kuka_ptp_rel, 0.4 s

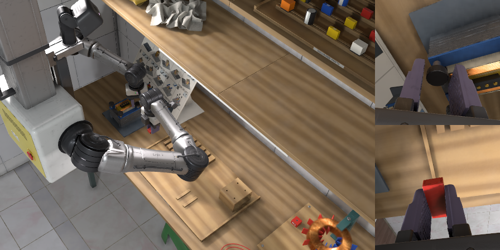R joints 60 30 -76 117 66 -100 84, 416 -81 153, 0 0 -100, -6 -100 0, 20. L joints 75 32 -96 103 74 -80 -51, 484 114 113, -1 0 -100, -83 55 1, 32. Torso joints 387. Base. Camera -344 -1048 1544, 47 47 -74, 73 -68 3

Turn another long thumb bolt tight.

R: PTP_REL {A1 0.00, A2 -0.10, A3 -0.01, A4 -0.06, A5 -0.02, A6 0.01, A7 0.03}
R: GRIP(1.1)
L: PTP_REL {A1 -0.05, A2 1.05, A3 0.01, A4 -0.30, A5 0.08, A6 0.32, A7 -1.31}
